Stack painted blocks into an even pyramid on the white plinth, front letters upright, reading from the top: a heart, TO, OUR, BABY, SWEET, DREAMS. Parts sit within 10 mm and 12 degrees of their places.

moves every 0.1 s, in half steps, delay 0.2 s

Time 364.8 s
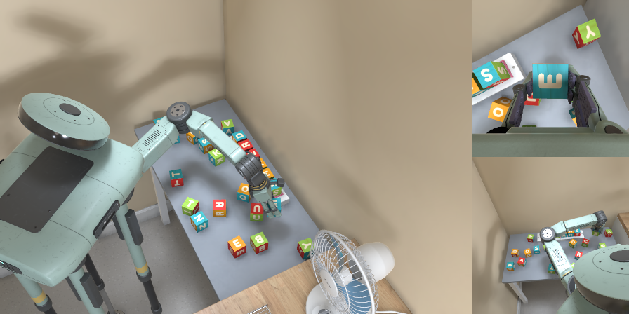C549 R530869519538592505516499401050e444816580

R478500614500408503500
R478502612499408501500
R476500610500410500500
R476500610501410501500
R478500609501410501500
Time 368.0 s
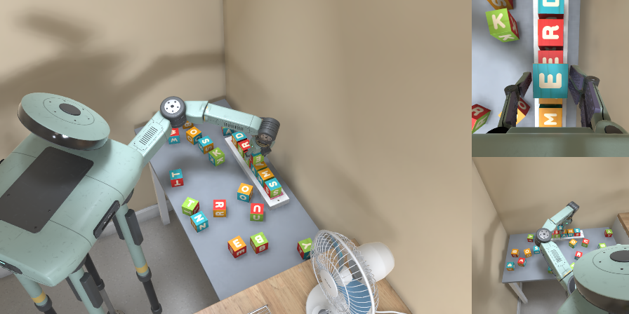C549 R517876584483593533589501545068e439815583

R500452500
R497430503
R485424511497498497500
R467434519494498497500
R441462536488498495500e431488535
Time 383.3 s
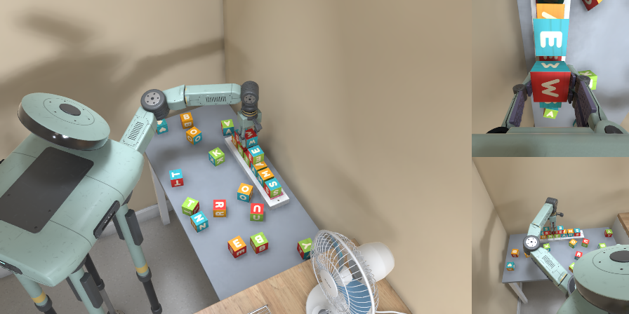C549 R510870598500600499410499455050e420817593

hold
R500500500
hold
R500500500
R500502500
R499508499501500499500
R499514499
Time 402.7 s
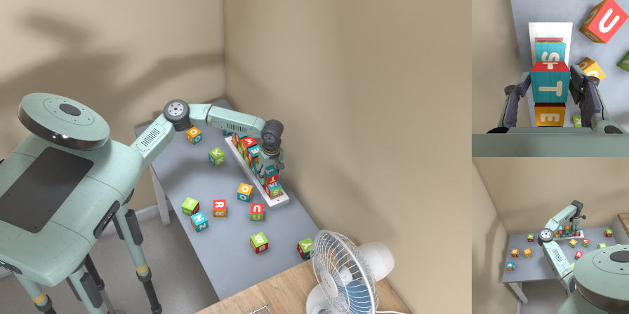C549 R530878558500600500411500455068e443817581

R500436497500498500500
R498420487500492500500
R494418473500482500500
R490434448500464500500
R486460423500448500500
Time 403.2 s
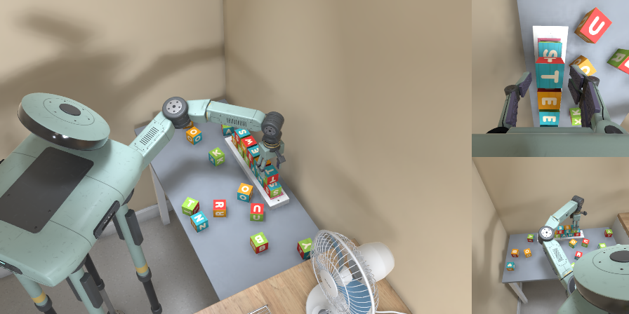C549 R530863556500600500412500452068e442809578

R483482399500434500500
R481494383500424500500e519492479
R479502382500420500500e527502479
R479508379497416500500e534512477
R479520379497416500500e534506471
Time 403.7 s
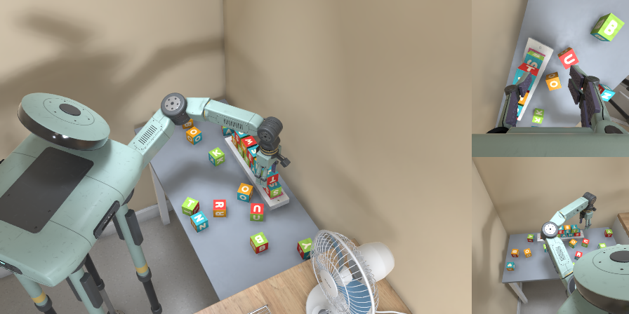C549 R525855532501600500450501413068e446804573

R479538382499420501500e538512467
R481560392500426500500e544530469
R484576405499434499500e541536472
R488588427497448500500e534536477
R491588447497462500500
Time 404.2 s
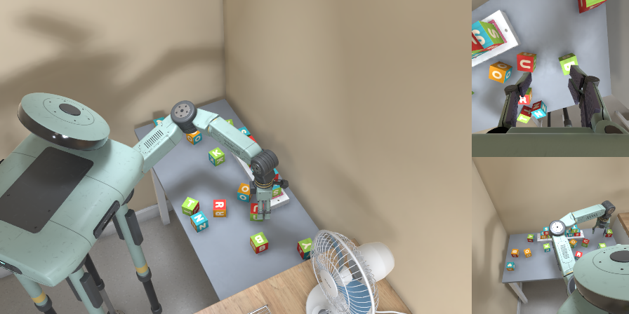C549 R520865502501600501520501402068e456809564

R494572471500478500500
R498550487
R500528497499498499500
R500512500
hold
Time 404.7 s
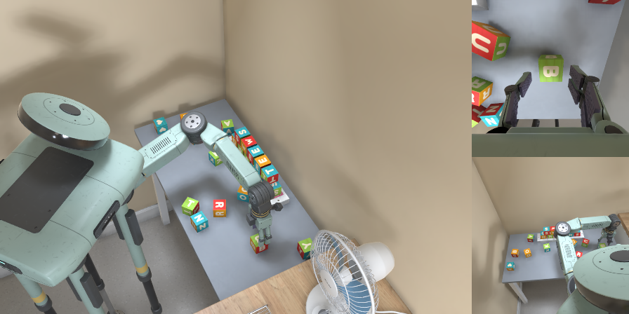C549 R518884492500600501543501410068e461815561

hold
hold
R501510501
R501522501499500501500
R500536500
R500546500
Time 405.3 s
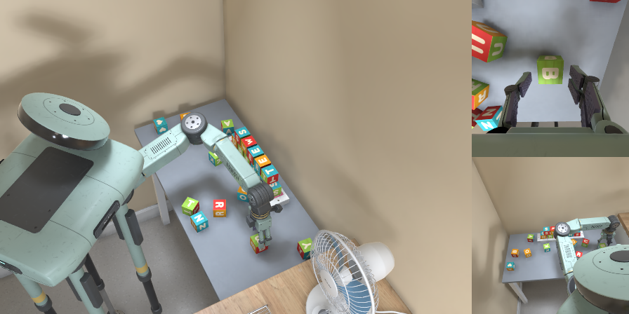C549 R518886492501600500543500410068e461816562

R500546500
R500540500
R500528500
R500516500500500500474
R500506500
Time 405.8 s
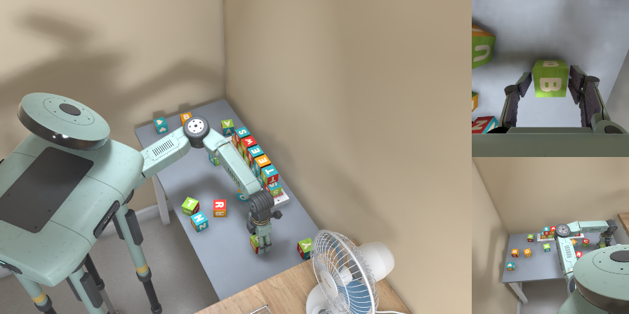C549 R518896492500600499543500410068e462822562

hold
hold
hold
hold
hold
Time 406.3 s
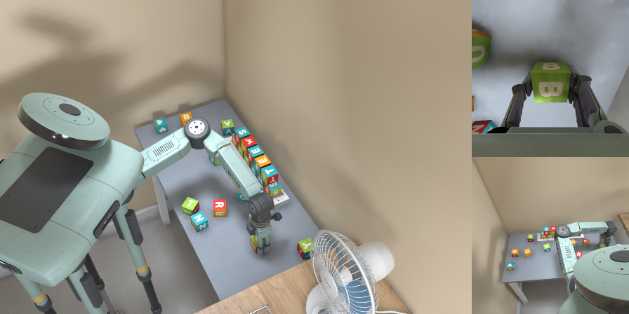C549 R518898492500600499543500410050e462822562

hold
hold
R500494500
R499482501
R498458511500504500500
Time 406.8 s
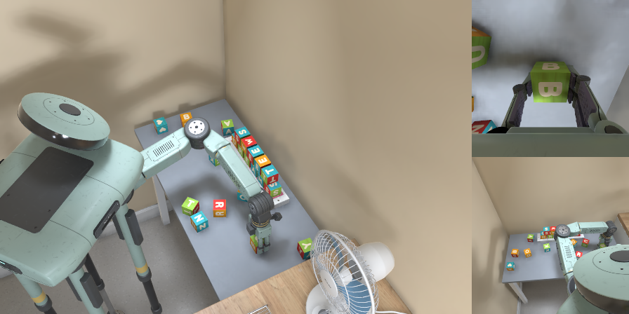C549 R518898492500600499543500410050e462822562

R499434526501510501500
R496416550501520501500
R493408571500528500500
R489410587500534500500
R490412598500538500500
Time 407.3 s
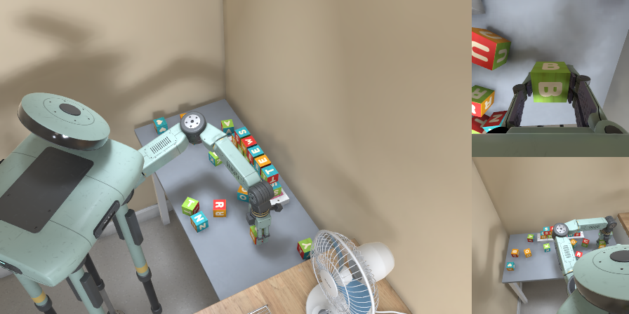C549 R517882499500600500533500406050e455814568

R490418604501540501500
R490426607501542501500
R489442611501544501500
R488460618501546501500
R488482618501546501500
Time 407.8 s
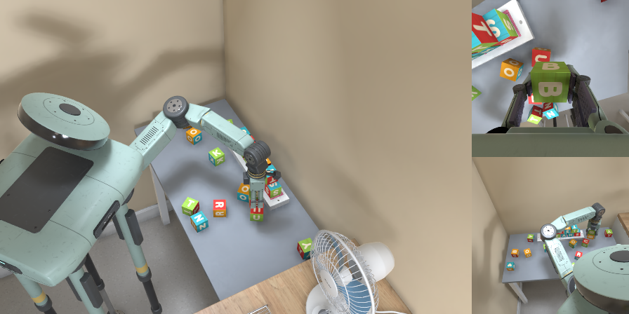C549 R515861526500600500497500400050e440808580

R488494618501546501500e454524536
R487500620500548500500
R487500620500548500500
R487500620501546501500
R488500621503548500500
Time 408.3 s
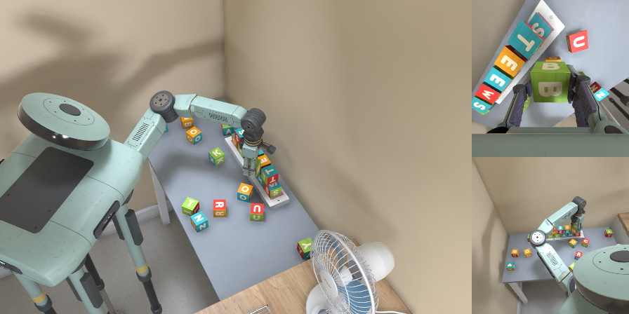C549 R511857557500600499456499410050e427814589

R487502620501548499500
R486500617500548500500e474492509
R489500614501546501500e482484502
R490498604503540500500
R491500578501532499500
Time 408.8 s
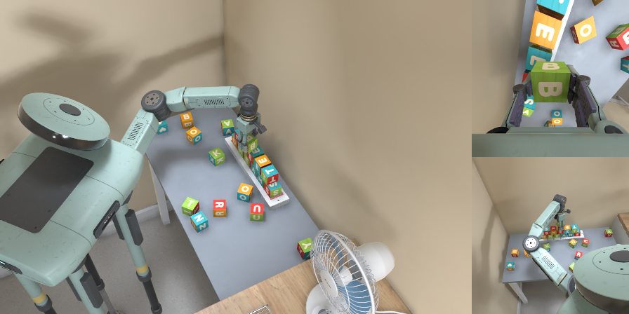C549 R508857589499600499422499437050e420814593

R495502557501524499500
R497512530
R501520511501504501500
R500518503500502500500
R500510500
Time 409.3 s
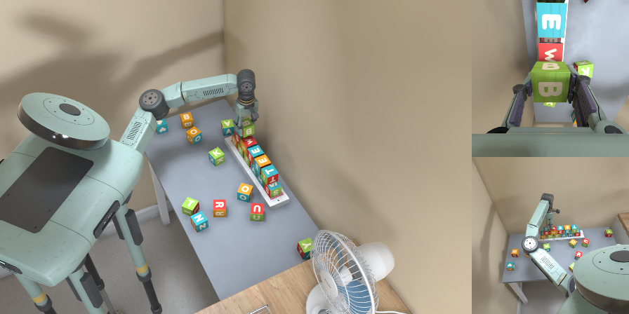C549 R507859605500600500411500455050e419816594

hold
R500502500
hold
hold
R500506497
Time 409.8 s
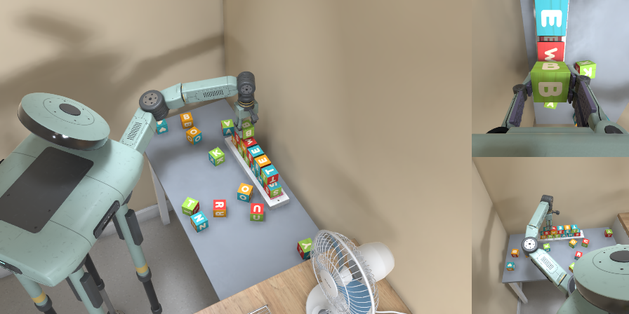C549 R507861605500600500410500455050e419817594

R498512496501500501500
R498516496
R500516497
R500512500
R500506500500500500518
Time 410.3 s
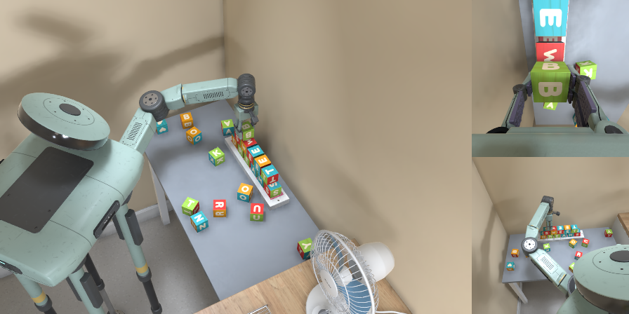C549 R507864604499600500410499455050e419818594

hold
hold
hold
hold
hold
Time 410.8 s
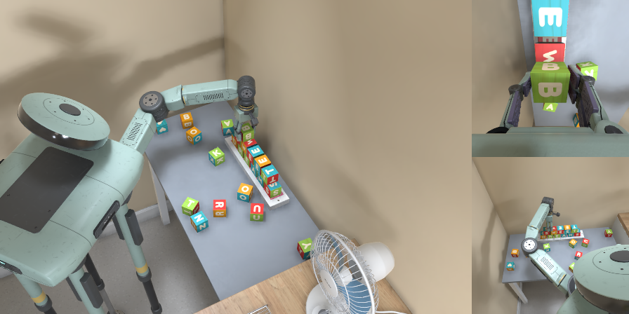C549 R507865604499600500411499455067e418819594

hold
R500492500
R500480500
R499454504501496499500
R495434509500490500500
R486424528500474500500
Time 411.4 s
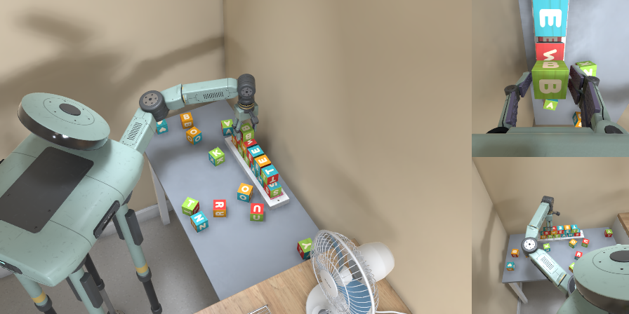C549 R507860605500600501411500455068e419816594

R477434547500456500500
R464468570500436500500
R456506584500420500500
R453544592500412500500
R453570592501412499500
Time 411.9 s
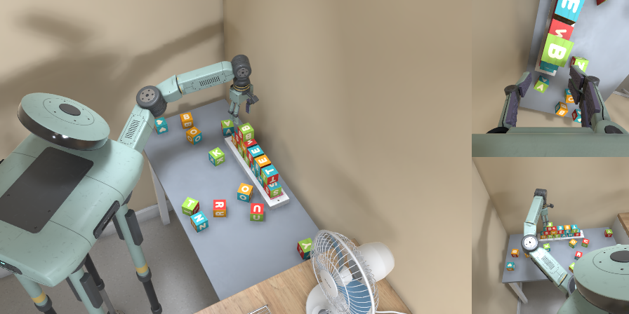C549 R499849619500600500441500420068e416810593

R454586587501416499500
R456594582500422500500
R465600568501436501500
R476594548503454500500
R487578526503474500500
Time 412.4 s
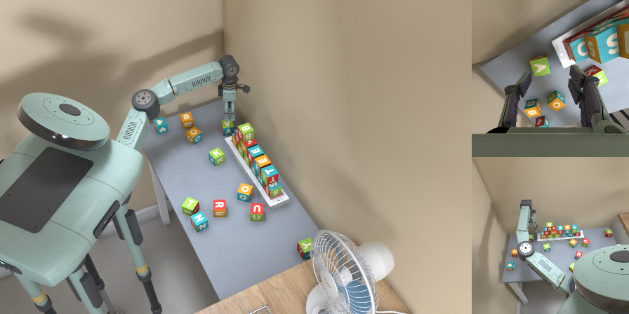C549 R488871641499600499509499400068e410821597

R493556510501490499500
R499534501
R499512501
R500502500500500500500
hold
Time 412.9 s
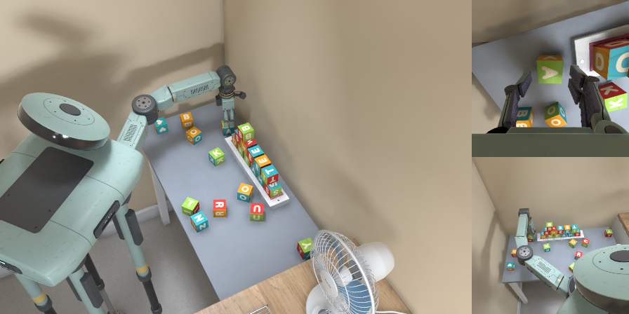C549 R486884644500600500521500402068e408827599

hold
R501510501
R501522501
R500538500
R499546501
R499546501
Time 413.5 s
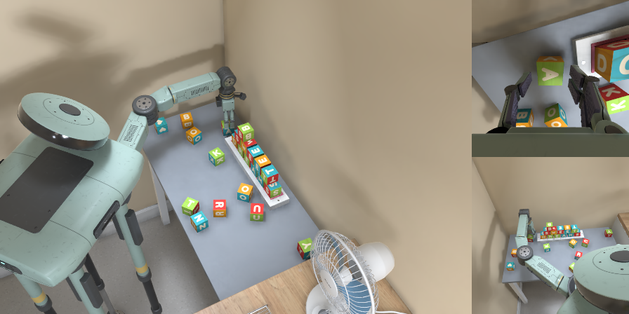C549 R486887644500600500521500402068e408829599

R500542500
R500530500
R500516500500500500474
R500506500
hold
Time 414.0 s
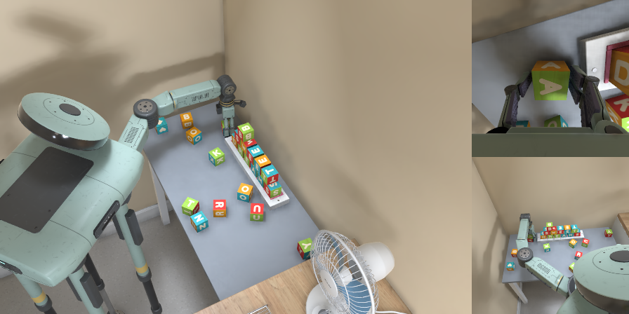C549 R486897645500600500522500402068e408834599

hold
hold
hold
hold
hold
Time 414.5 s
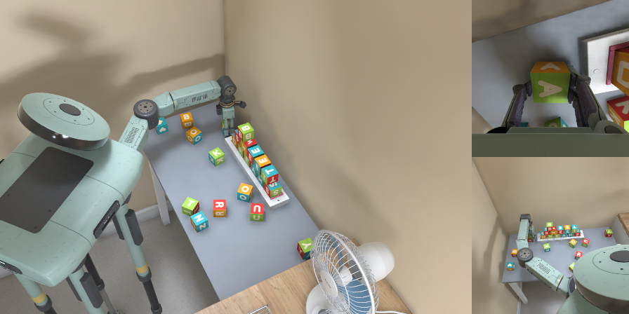C549 R486898645500600500522500402050e408834599

hold
R500492500
R500480500
R501450499
R501426499
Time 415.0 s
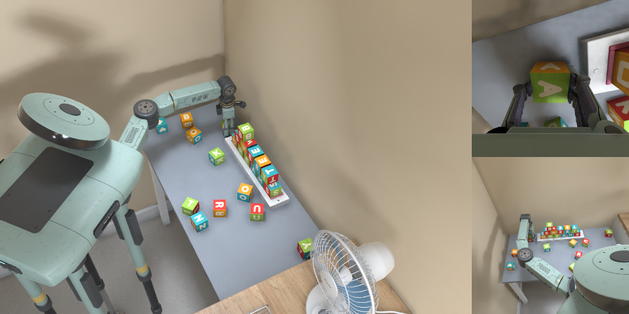C549 R486897645500600500522500402050e408833599

R501406499500502500500
R504398493500506500500
R513394474500518500500
R524394452499532501500
R536402433500548503500
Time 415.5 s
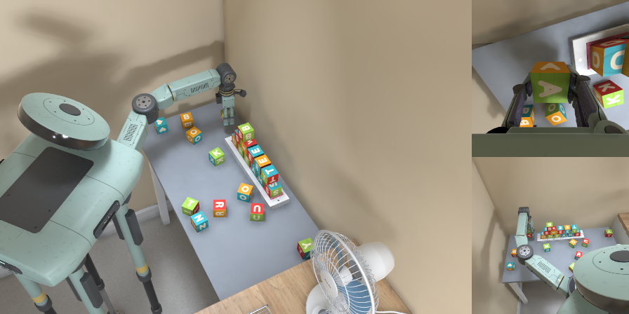C549 R487875643500600500518500402050e409821598

R546408415499562501500
R550420402500570500500
R554430395500574500500
R556454392499578501500
R559478389497580500500
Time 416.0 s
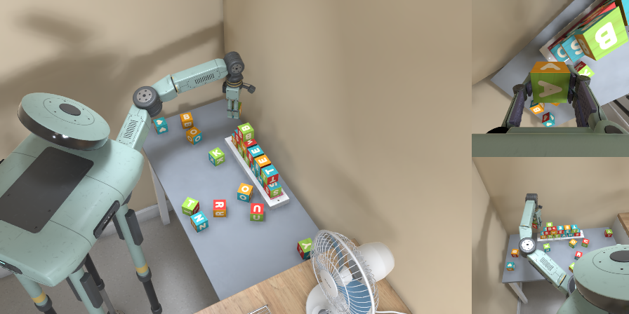C549 R498851622500600501466501406050e415809593

R556494392497578500500
R550498405500568500500
R536504433500548500500
R522512458500530500500
R510534480497516500500
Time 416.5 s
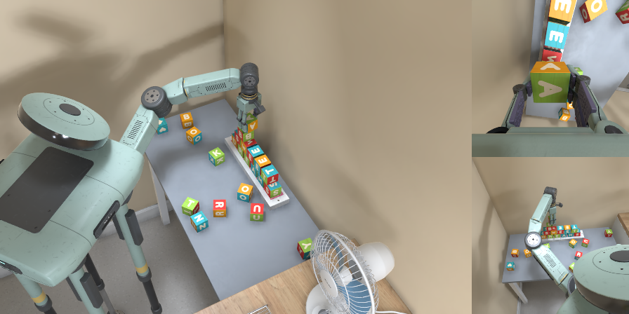C549 R512846595500600501415500447050e425809589

R503554494
R499564501
R500556500
R500536500
R500516500
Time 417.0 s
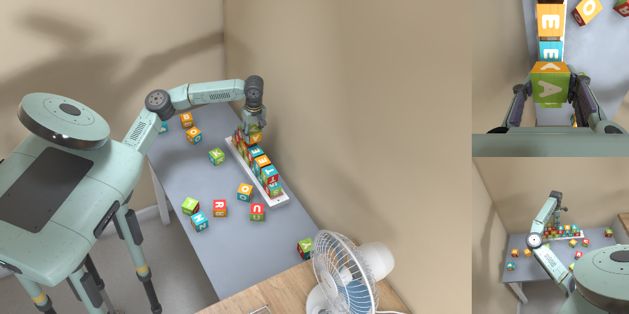C549 R513858592499600500410499456050e425815591

hold
hold
hold
R499504499
R499512499501500499500
R499516499
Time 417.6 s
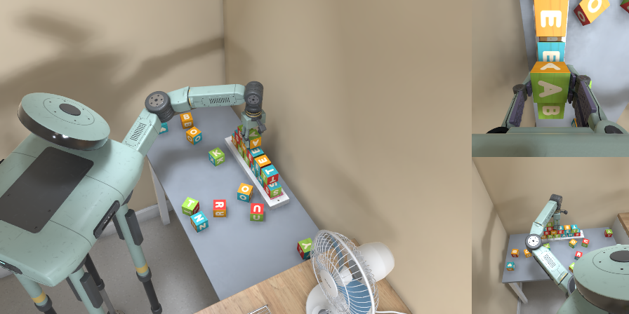C549 R513861591500600500410500455050e425816591

R500514500
R500510500
R500506500500500500518
hold
hold
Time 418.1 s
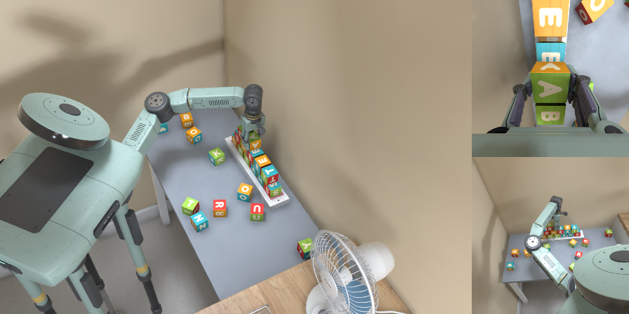C549 R513865591500600500410500455050e424818592

hold
hold
hold
hold
R500492500
R500480500
